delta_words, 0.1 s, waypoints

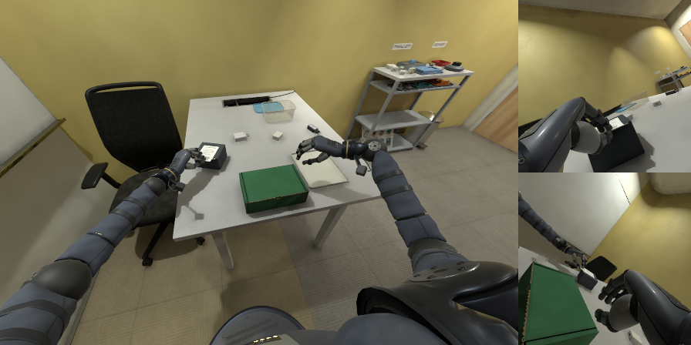R 162 421 492, -58 79 23, -73 -62 29, 16, tips 15 31 124, 21 62 126, 4 63 125, -12 63 122, -28 65 109. L -249 493 572, 46 60 65, -11 77 -63, 1, tips 15 -41 123, 21 -54 126, 4 -60 125, -13 -61 121, -28 -53 109. Camera 1304, 0 71 71, 100 0 0

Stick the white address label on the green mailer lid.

R left 1 down 1 near 1 tipaway 0 close 1t500500500i500499499m500499500r500500500l500500500 L down 3 tipnear 1 close 1t503476489i498518492m501508496r501504499l500500500
